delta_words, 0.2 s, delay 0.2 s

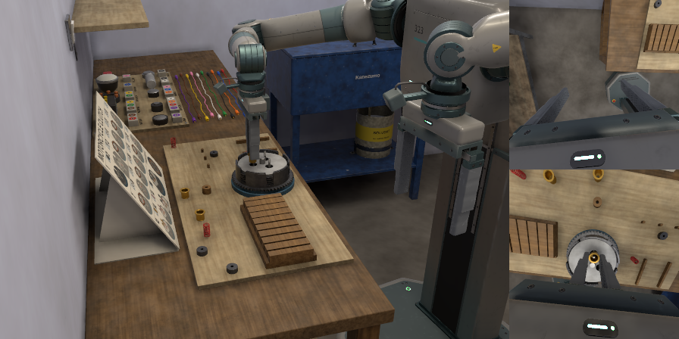R -17 641 1327, 0 100 0, -24 0 97, 26. L 276 472 766, 0 100 0, -41 0 91, 128. Base. Camera 1552, -1 46 89, 100 2 0

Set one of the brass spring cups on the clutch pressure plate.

R down 8 tipaway 0 close 25 L right 0 B500500500
